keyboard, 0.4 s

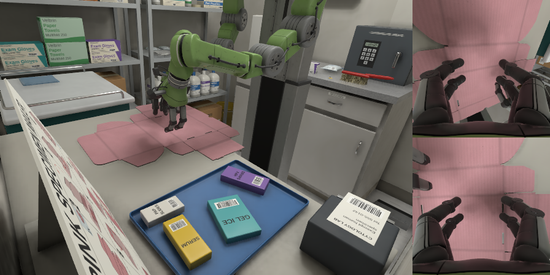R -140 348 886, -28 91 -30, -62 7 78, 71, tips 18 -44 147, 18 44 147, -18 44 147, -18 -45 147. L -114 329 755, -28 91 32, -57 -42 70, 62, tips 18 39 147, 18 -39 146, -18 -39 147, -18 39 147. Base. Camera 1279, 2 46 89, 100 -5 0

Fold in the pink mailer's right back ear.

R> a45 r1 w18 k1 q2 l12 x16 thumb 0 4 0 index 0 -12 -2 middle 0 -13 -2 ring 0 13 -2 L> d55 f8 w42 k6 q1 z28 thumb 0 9 0 index 0 -10 0 middle 0 -9 0 ring 0 9 0
